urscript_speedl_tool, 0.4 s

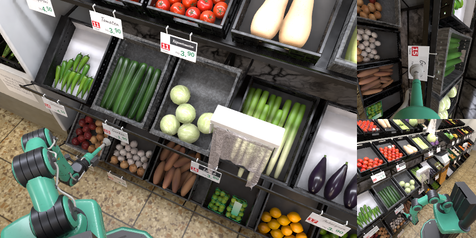R -387 1258 742, 41 35 84, 6 -93 35, 40. Camera 2028, -2 82 57, 100 2 0

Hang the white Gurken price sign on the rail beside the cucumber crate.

speedl(in_tool([0.000, 0.008, -0.093, 0.57, 0.07, -0.01]), a=5)
rq_move(0)
